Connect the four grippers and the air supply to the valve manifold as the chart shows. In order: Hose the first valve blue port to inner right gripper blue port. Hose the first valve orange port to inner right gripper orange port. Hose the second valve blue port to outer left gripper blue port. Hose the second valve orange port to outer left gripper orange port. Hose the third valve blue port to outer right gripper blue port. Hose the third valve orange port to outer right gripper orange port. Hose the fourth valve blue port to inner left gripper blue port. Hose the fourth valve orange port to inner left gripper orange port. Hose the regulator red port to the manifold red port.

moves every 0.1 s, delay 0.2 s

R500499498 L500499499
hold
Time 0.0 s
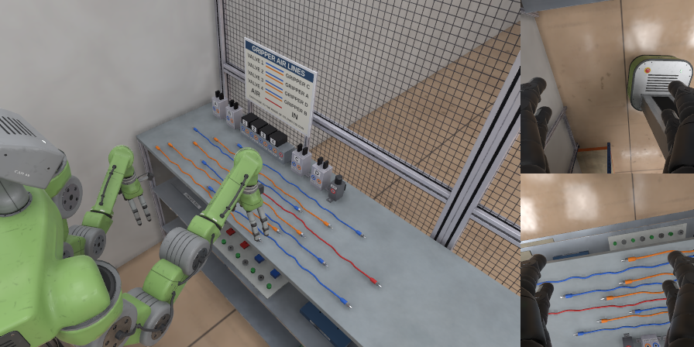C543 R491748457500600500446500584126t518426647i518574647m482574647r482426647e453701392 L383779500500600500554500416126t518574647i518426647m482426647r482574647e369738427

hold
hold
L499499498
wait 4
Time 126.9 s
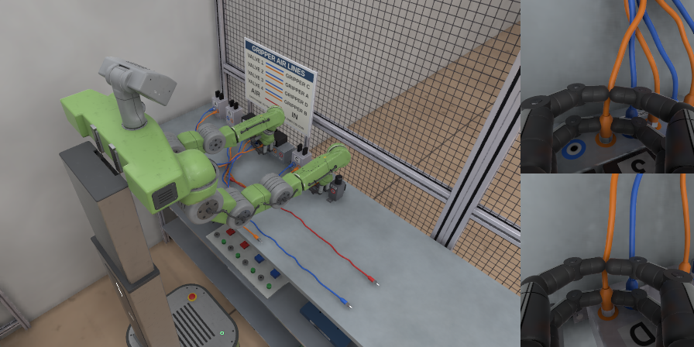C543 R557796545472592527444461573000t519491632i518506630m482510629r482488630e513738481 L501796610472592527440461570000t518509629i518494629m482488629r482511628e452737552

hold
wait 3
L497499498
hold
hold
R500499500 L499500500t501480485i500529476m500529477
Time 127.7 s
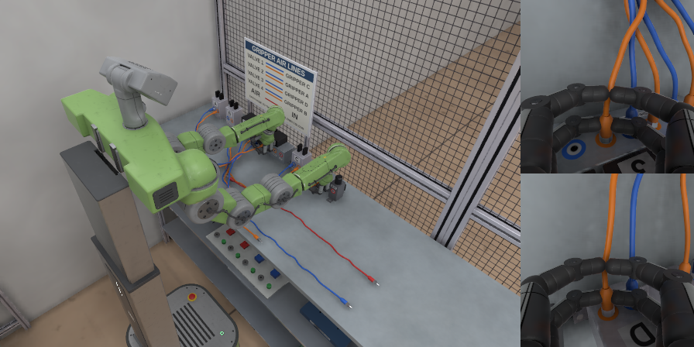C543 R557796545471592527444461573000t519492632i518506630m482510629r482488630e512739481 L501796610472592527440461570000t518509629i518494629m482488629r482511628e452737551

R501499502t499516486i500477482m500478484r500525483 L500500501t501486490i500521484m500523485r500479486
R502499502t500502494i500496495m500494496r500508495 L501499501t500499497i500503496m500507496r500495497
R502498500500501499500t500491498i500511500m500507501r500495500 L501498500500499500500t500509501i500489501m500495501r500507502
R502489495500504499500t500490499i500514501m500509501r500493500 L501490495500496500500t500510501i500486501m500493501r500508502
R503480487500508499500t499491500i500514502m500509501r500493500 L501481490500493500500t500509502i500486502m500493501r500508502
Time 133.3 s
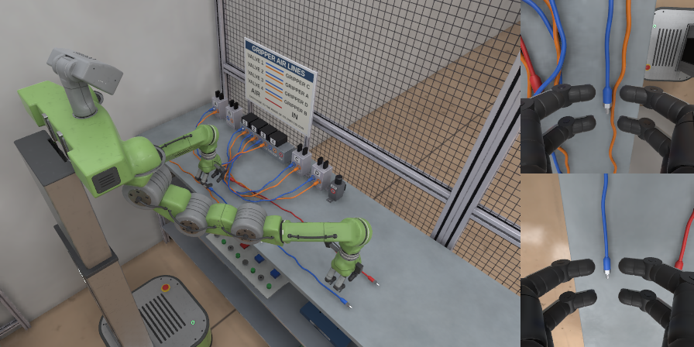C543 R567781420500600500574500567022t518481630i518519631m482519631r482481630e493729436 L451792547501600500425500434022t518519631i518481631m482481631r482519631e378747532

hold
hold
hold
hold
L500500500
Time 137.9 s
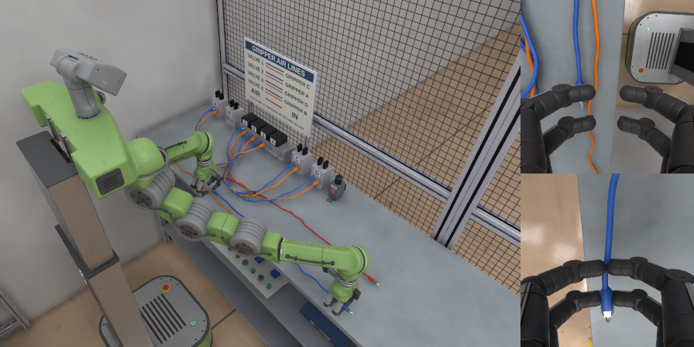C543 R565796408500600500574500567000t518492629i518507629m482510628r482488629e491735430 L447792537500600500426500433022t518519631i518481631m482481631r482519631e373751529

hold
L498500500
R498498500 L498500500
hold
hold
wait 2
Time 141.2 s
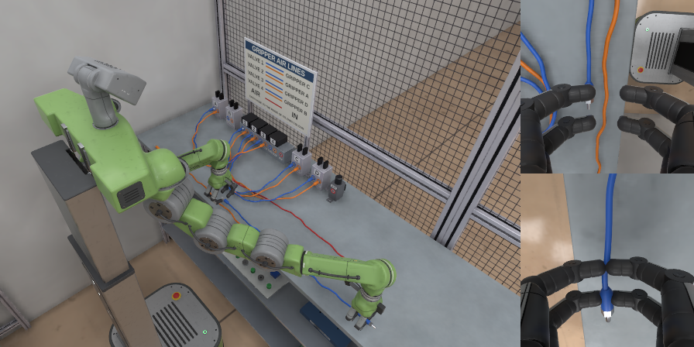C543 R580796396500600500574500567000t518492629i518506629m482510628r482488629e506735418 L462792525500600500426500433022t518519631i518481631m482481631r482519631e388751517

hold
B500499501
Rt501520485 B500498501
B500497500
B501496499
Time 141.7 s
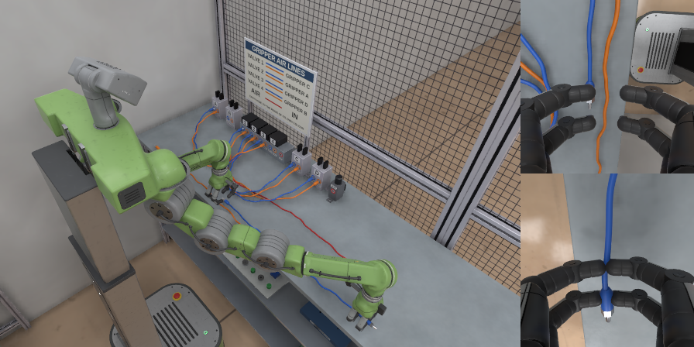C543 R581796395500600500574500567000t518492629i518506629m482510628r482488629e507735418 L463792524500600500426500433022t518519631i518481631m482481631r482519631e389751517

Rt500520484r500530478 B501494500
Ri500470475 B502493500
B502493500
Rm500472478r500530477 B502492500
B502491500
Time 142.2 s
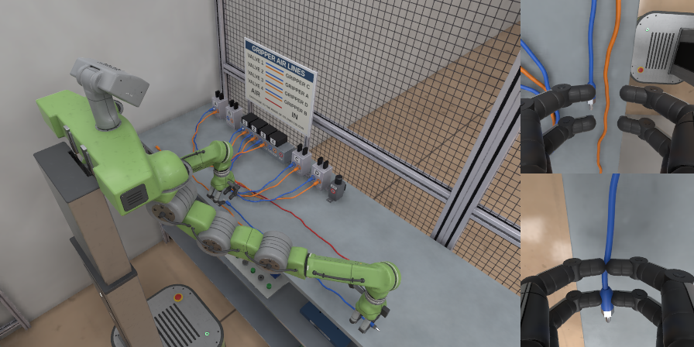C543 R583796393500600500574500567000t519492630i518507629m482510628r482488629e509735416 L465792522500600500426500433022t518519631i518481631m482481631r482519631e391751515

B502490500
B502490500
B502490500
B502490500
B502490500
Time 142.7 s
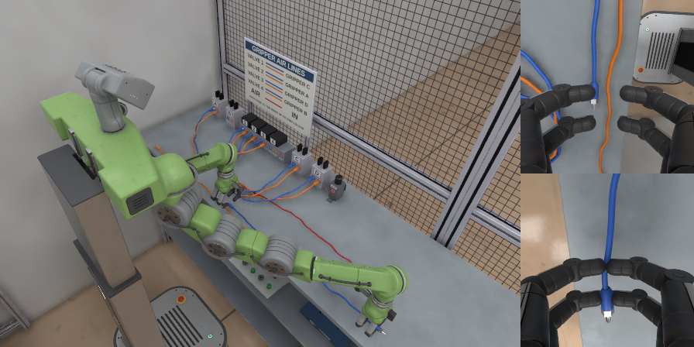C543 R587796390500600500574500567000t519492630i518507629m482510628r482488629e513735413 L469792519500600500426500433022t518519631i518481631m482481631r482519631e395751512

B502490500
B502490500
B502490500
B502490500
B502491500
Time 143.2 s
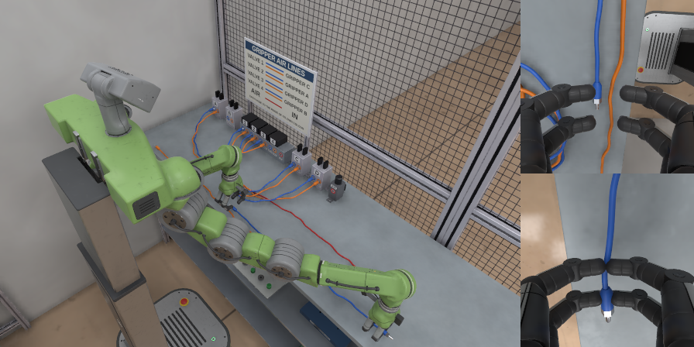C543 R591796387500600500574500567000t519492630i518507629m482510628r482488629e517735410 L474792516500600500426500433022t518519631i518481631m482481631r482519631e399751509

B502492500
Ri500470474 B502493500
B501494500
B501495500
B501496500
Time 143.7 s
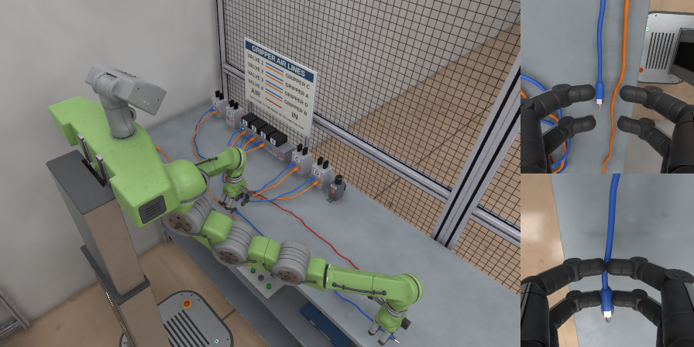C543 R595796384500600500574500567000t519492630i518507629m482510628r482488629e521735407 L478792513500600500426500433022t518519631i518481631m482481631r482519631e403751506

hold
B500499500
hold
B500498500
B501497500
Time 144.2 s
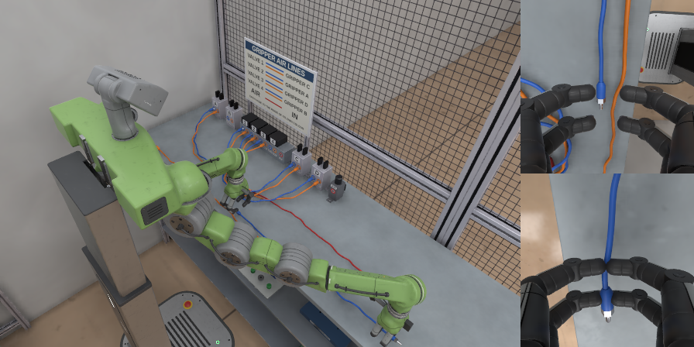C543 R596796383500600500574500567000t519492629i518507629m482510628r482488629e522735406 L479792512500600500426500433022t518519631i518481631m482481631r482519631e404751505

B501496500
B501494500
B501493500
B502492500
B502491499
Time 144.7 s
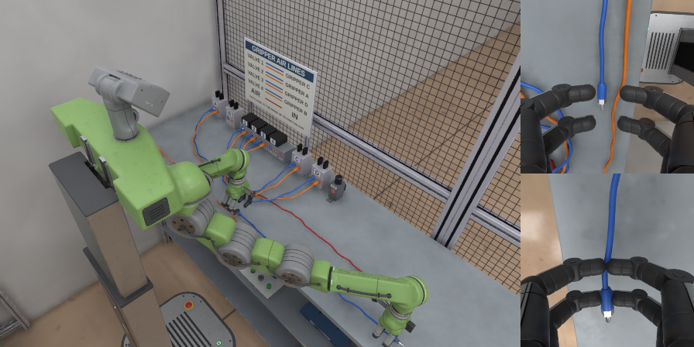C543 R598796382499600500574500567000t519492629i518507630m482510628r482488629e524735404 L480792511500600500426500433022t518519631i518481631m482481631r482519631e406751504

B502490500
B502490500
B502490500
B502490500
B502490500
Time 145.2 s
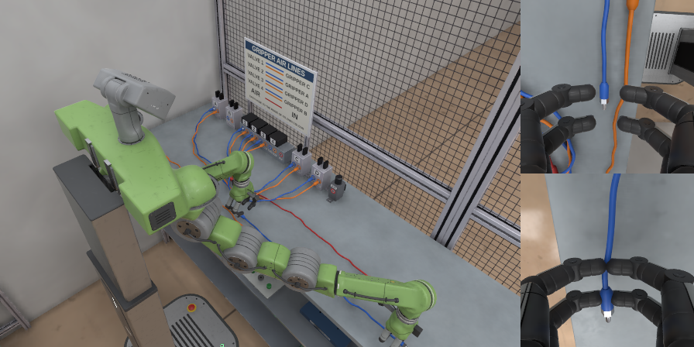C543 R602796378500600500574500567000t519492629i518507630m482510628r482488629e528735401 L484792508500600500426500433022t518519631i518481631m482481631r482519631e410751500

B502491500
B502492500
B502493500
B501494500
B501496500
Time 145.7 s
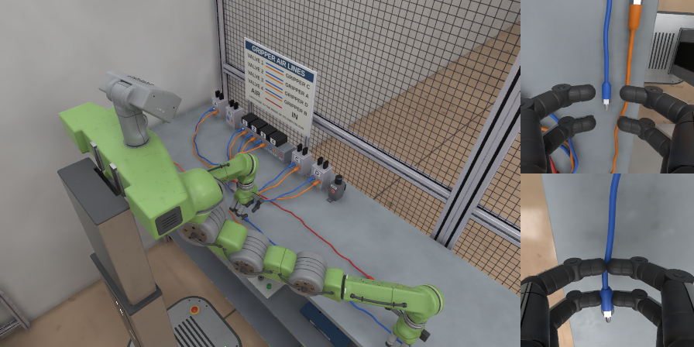C543 R606796375500600500574500567000t519492629i518507630m482510628r482488629e532735398 L488792505500600500426500433022t518519631i518481631m482481631r482519631e414751497

B501497500
hold
hold
hold
hold
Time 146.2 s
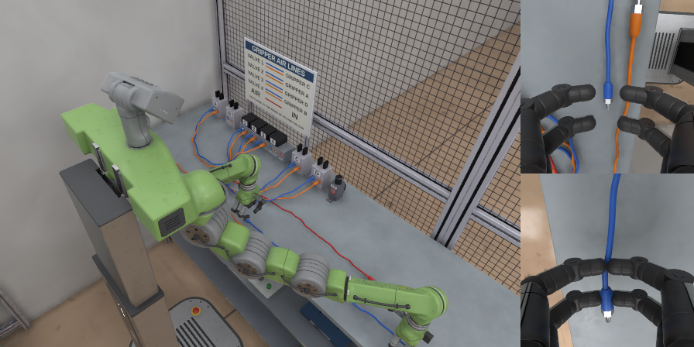C543 R607796374500600500574500567000t519492629i518507630m482510628r482488629e534735397 L490792504500600500426500433022t518519631i518481631m482481631r482519631e416751496

hold
L501507497500499500500
L503515494
Re501498500 L503521494500499500500e503515499
L502525495500499500500
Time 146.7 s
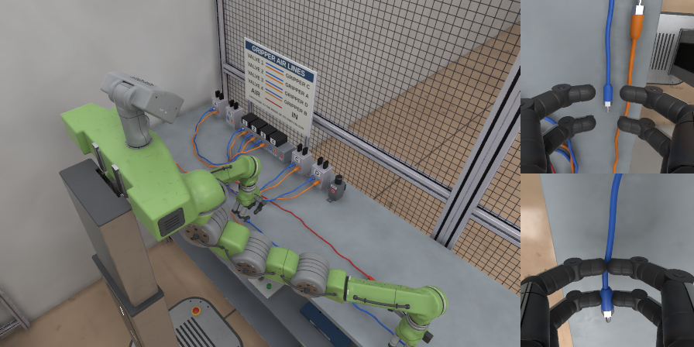C543 R607796374500600500574500567000t519492629i518507630m482510628r482488629e534735397 L490794503500600500426500432022t518519631i518481631m482481631r482519631e416751496

L501524497
L499519499500499499500
L498513500
L498509500
L499505500
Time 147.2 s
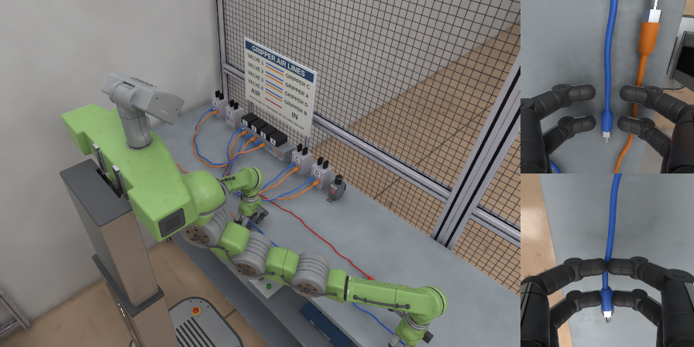C543 R607796375500600500574500567000t519492629i518507630m482510628r482488629e533735397 L492806501500600500428500431022t518519631i518481631m482481631r482519631e416758496

hold
hold
Lt500498500i500503500m500503500r500498500
Lt500496500i500505500m500505500r500496500
Li500505500m500505500
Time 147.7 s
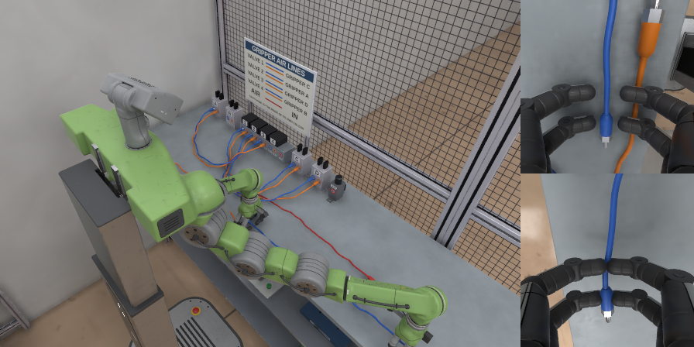C543 R607796374500600500574500567000t519493629i518507630m482510628r482488629e534735397 L492807501500600500427500431022t518519630i518481631m482481631r482519630e416759496

Ri500469472 Lt500496501i500505500m500505500r500496501
Li500505500m500505500r500496501
Lt500497501i500505500m500505500r500496501
Lt500496500i500505500m500505500r500495500
Lt500496500i500505500m500499500r500500499
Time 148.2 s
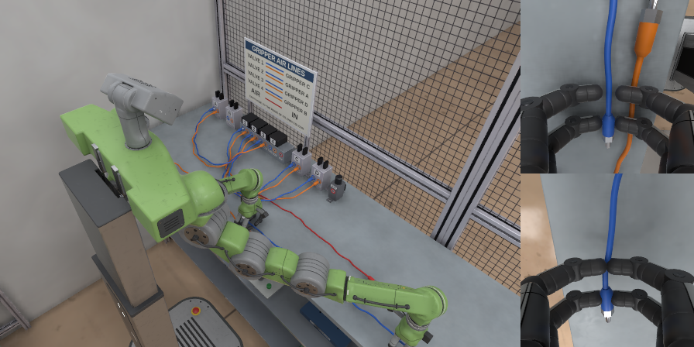C543 R607796374500600500574500567000t519493629i518507630m482510628r482488629e534735397 L492807501500600500427500431011t518515631i518488631m482488631r482516630e416759496

L498504501t500496500i500505500m500499499r500501500
Lt500496500i500505500
Lt500501500i500506500
Li500506499
Rt499519485 Lt500496497i500507495m500506497r500495498
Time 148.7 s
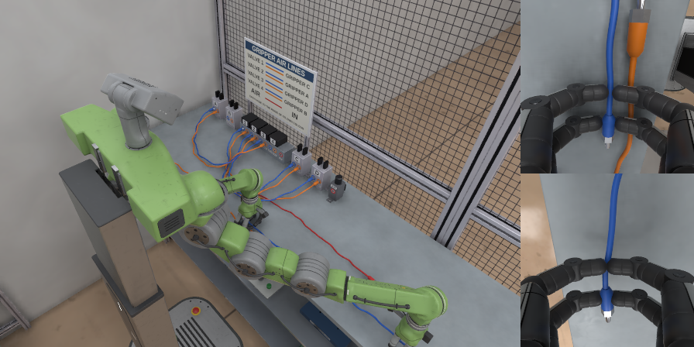C543 R607796374500600500574500567000t519493629i518507630m482510628r482488629e534735397 L492807501500600500427500431003t518512631i518493632m482488631r482516630e416759496

Lt500486492i500517486m500518489r500482490
Lt500479485i500526475m500527479r500472480
Lt500477483i500529472m500528476r500471478
R499498501t500519485 L498501501501501500500
R498494501499496501500 L498490501501504499500i500529474m500527478r500472480
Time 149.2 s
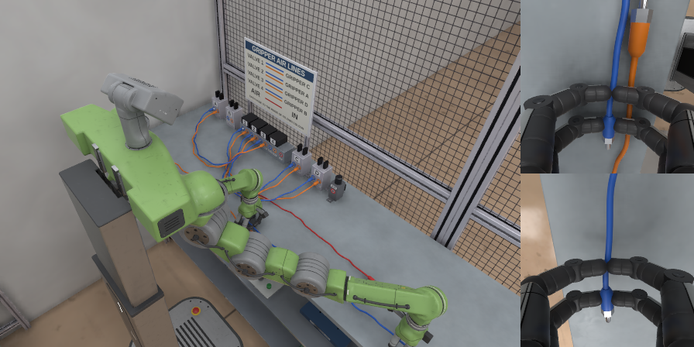C543 R607796374500600500574500567000t519493629i518507631m482510628r482488629e534735397 L492807501500600500428500431000t518511630i518496630m482491628r482514628e416759496

R498489502498492502500 L499478501502507497500t501479485
R499485504496489503500 L501467501503511495500
R499484506495486503500 L503462502504514495500
R503483509494484502500 L508466505504515494500t500479484i500529473m500528478
R506486513493484502500m500471478 L513474508504516494500i500530472r500471479
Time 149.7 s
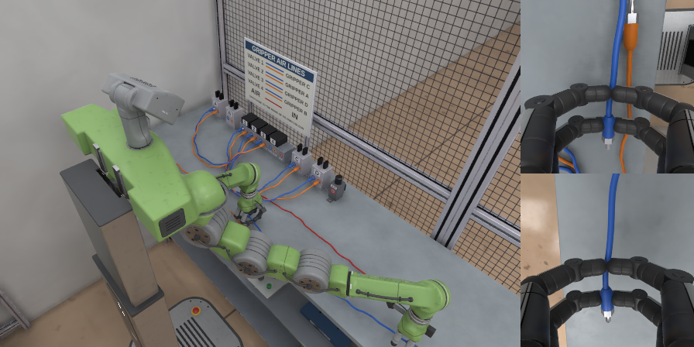C543 R608791376496600496565506576000t519493629i518507631m482510628r482488629e535732398 L493797501505600503420506441000t518510630i518496630m482491628r482513628e415757495

R509486515493484501500 L516480512504517494500
R510488517493484501500 L518484514504517493500m500528477
R511487517492483500500 L519486514503517492500
R510488517492484499500 L518487514502517492500
R510488516493485499500 L517489514502516492500
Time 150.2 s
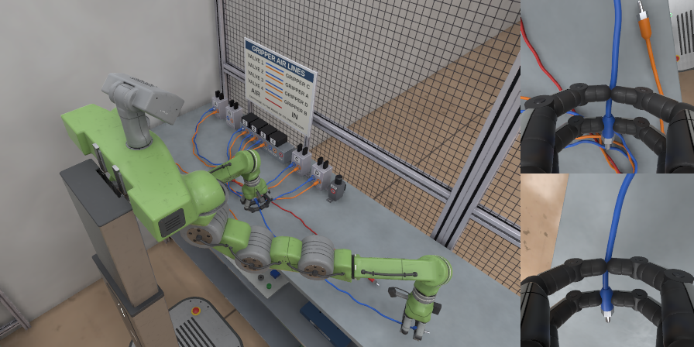C543 R613784382497598482539518590000t519493629i518507631m482510628r482488629e538727405 L502784507519598506407520469000t518510630i518496630m482491629r482513628e419755496

R509489514494486499500 L515490512501514493500
R506491512496489499500 L512492510501511494500
R504493508497492498500 L509493507501508495500
R502496504498495499500 L504496503
L500498501500502499500
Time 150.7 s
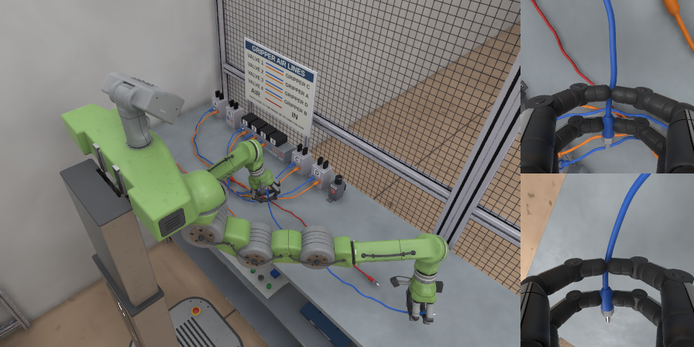C543 R618779390505596472516527595000t519493629i518507631m482510628r482488629e538725413 L511779513531595502405531494000t518510630i518496630m482491629r482513628e424757499

hold
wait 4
L499500500
hold
hold
hold
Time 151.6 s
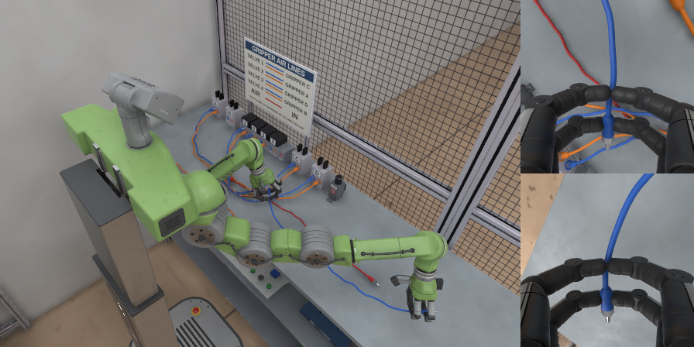C543 R619779390506595470513529595000t519493629i518507631m482510628r482488629e538726414 L512779513533595501406533496000t518510630i518496630m482491629r482513628e425758500

hold
B500501500
B500503500
B501505500
R497498501 B501506500
B501507500
B501509500
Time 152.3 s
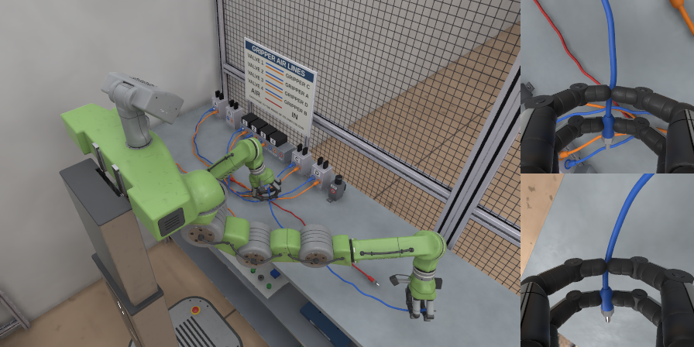C543 R618779391506595471513528595000t519493629i518507631m482510628r482488629e538726415 L511779514533595501406533496000t518510630i518496630m482491629r482513628e425758501

B501510500
B501510500
B501510500
B501510500
B501510500
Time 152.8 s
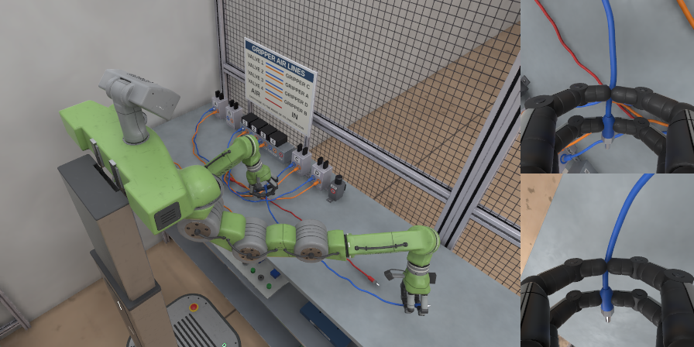C543 R615779395506595470513529595000t519493629i518507631m482510628r482488629e535726419 L508779519533594501406533496000t518510630i518496630m482491629r482513628e422758505

B501510500
B501509500
B501508500
B501507501
B501506500
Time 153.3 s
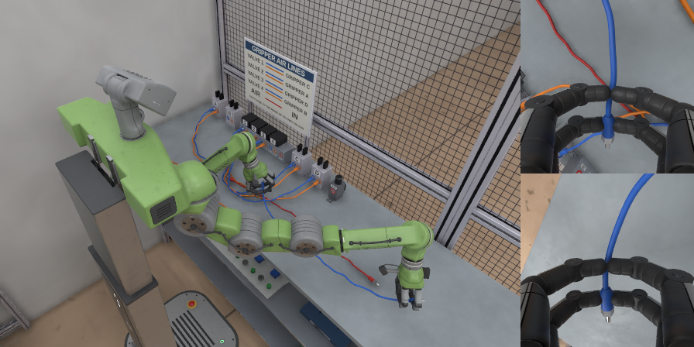C543 R613779400506595470513529595000t519493629i518507631m482510628r482488629e532726423 L506779523533594501406533496000t518510630i518496630m482491629r482513628e419758509

B500504500
hold
B500502500
B501509500
B503521500
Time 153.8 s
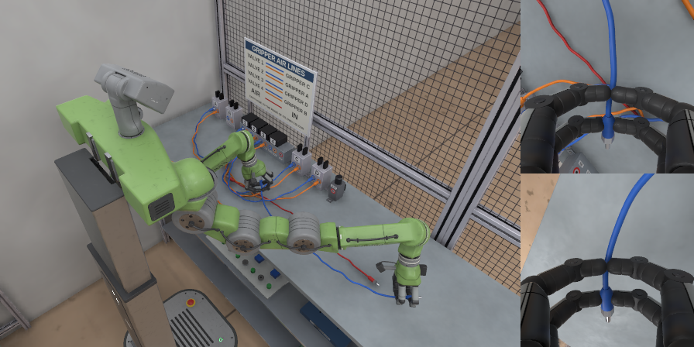C543 R611779402506595470513529595000t519493629i518507631m482510628r482488629e530726425 L504779525533594501406533496000t518510630i518496630m482491629r482513628e417758511

B504535500
B505547501
B506556501
B507561501
B506561500
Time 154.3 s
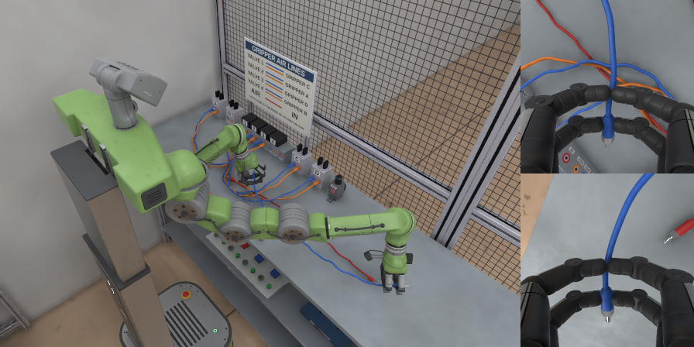C543 R602779416506595471513528595000t519493629i518507631m482510628r482488629e522726437 L495779539533595501406533496000t518510630i518496630m482491629r482513628e409758523

B506557500
B505549500
B504538501
B503525501
B502511500
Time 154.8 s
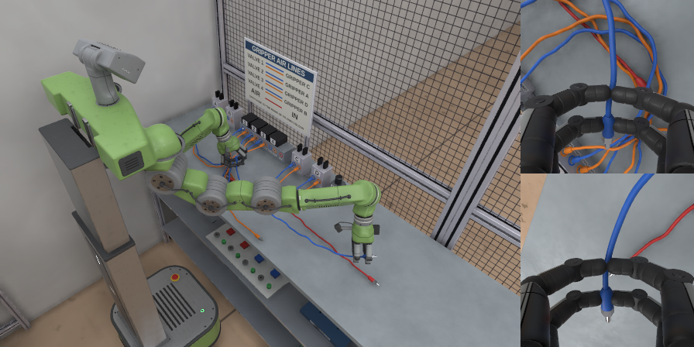C543 R584778441506595470513529595000t519493629i518507631m482510628r482488629e505726462 L477779564533594501406533496000t518510630i518496630m482491629r482513628e392757548

hold
hold
hold
hold
hold
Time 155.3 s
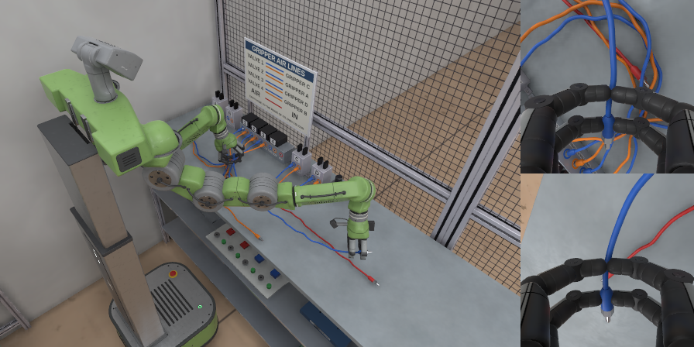C543 R583779444506595471513528595000t519493629i518507631m482510628r482488629e502726468 L476779567533595501406533496000t518510630i518496630m482491629r482513628e388758554

hold
hold
hold
hold
hold
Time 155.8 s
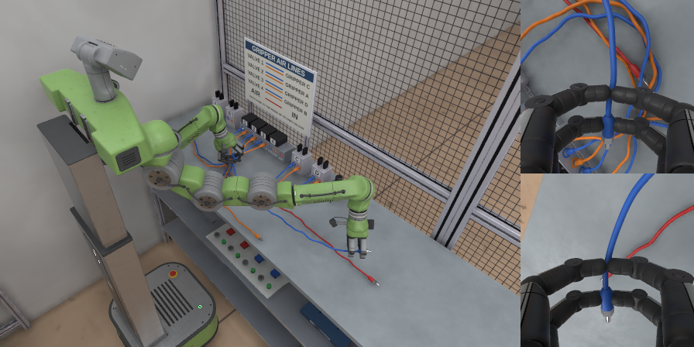C543 R582779445506595470513529595000t519493629i518507631m482510628r482488629e502726468 L475779568533594501406533496000t518510630i518496630m482491629r482513628e388758554

hold
hold
R493498513501498500500 L497499509500501500500
R488499526503497500500 L497499517500503501500
R483500537505496501500 L496500524499505502500
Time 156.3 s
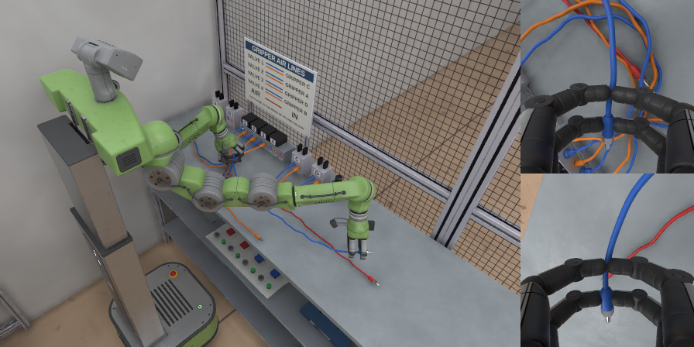C543 R582779445506595471513528595000t519493629i518507631m482510628r482488629e502726468 L475779568533595501406533496000t518510630i518496630m482491629r482513628e388758554

R481499544505495501500 L495500529499506503500
R479500549506494501500e484508517 L495500532500506503500
R477500552507494502500 L495500533501506503500t501478483
R477500553507494502500 L495500533500506503500
R477501553507494502500 L495500533500506503500
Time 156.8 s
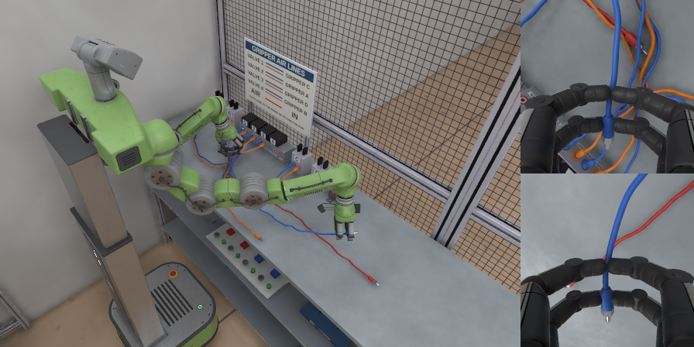C543 R574779468508598480504520598000t519493629i518507631m482510628r482488629e494732475 L474779582528596497404528505000t518510630i518496630m482491629r482513628e391755559

R478500553507494502500 L496499534500506502500m500529477
R478500553507494503500 L496500534500506502500
R477500553507493503500 L494500533501506503500
R476499553507493502500 L493500532501507503500i500531471
R474500551507494503500 L491500532501507503500
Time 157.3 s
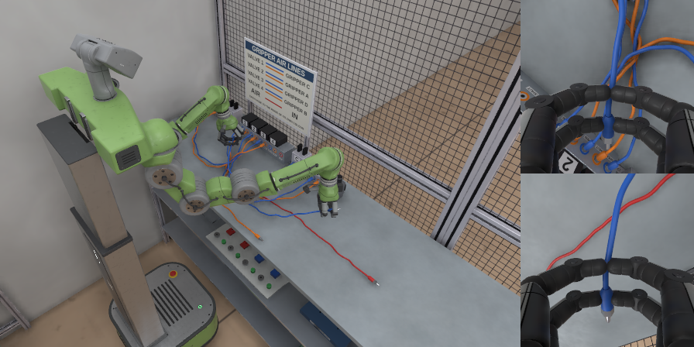C543 R563780496506600493492508599000t519493629i518507631m482510628r482488629e486736484 L472780600522597494404523516000t518510631i518496631m482491629r482513628e396750568

R472500550507494503500 L489500532501507503500
R469502548507494503500 L486501531501507503500t500478482
R467502546507494503500 L484501530501507503500
R466502545507494503500 L483502529501507504500i500531470
R466501544507494503500e486504512 L482501529502507504500e501490515
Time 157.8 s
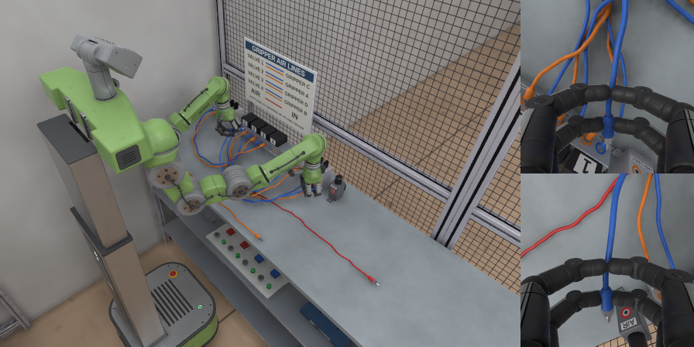C543 R549781523502600505481495598000t519493629i518507631m482510628r482488629e479740493 L467781618515599492406517529000t518510631i518496631m482491629r482513628e400746577

R465502544506494504500 L481502528502508503500e501492514
R465502544506494504500 L481502528502508503500e501494515
R466504544507494504500 L481503527502507504500e501494516
R467502544507494504500 L482501528502507503500e501491515
R466502544506494504500e497503509 L482501528502508503500e501494516
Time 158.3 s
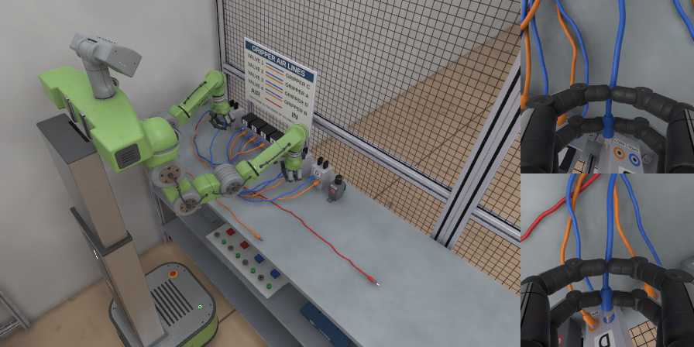C543 R531782548495599516470483594000t519493629i518507631m482510628r482488629e471744499 L457782634507599493410510543000t517510631i518496631m482491629r482513628e400742585

R466501544507494504500 L482502527502508504500
R465502544507494504500 L483504527502508503500
R466502544506494504500 L485506526502509503500
R467504544506493504500 L490510523502510502500
R469506543506492505500 L496514518502511502500
